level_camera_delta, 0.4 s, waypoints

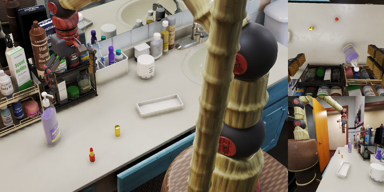R -214 805 972, 0 100 0, -78 0 -63, 132. Camera 1121, 1 67 75, 100 -1 0

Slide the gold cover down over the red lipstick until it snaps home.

R508510502500500500460
